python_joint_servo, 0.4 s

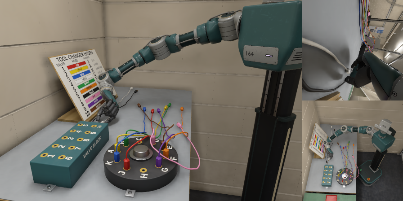R joints 63 54 -95 44 -17 73 -6, 591 -347 24, 70 43 -58, -56 82 -7, 18, tips 15 24 124, 15 70 126, 7 44 74, -10 40 66, -21 39 60. Torso joints 779. Base. Camera 808 504 404, -45 -83 -32, -88 47 1
arm.servo_j([1.096, 0.942, -1.664, 0.761, -0.289, 1.277, -0.110])
arm.gripper.move(0.018)
arm.move_thumb(0.015, 0.024, 0.124)
arm.move_index(0.015, 0.070, 0.126)
arm.move_middle(0.007, 0.044, 0.074)
arm.move_ring(-0.010, 0.040, 0.066)
arm.move_little(-0.021, 0.039, 0.060)
torso.move(0.779)
base.move(0.000, 0.000, 0.000)

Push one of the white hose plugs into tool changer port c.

arm.servo_j([1.064, 0.901, -1.657, 0.687, -0.277, 1.298, -0.143])
arm.move_index(0.015, 0.070, 0.125)
arm.move_middle(0.007, 0.044, 0.075)
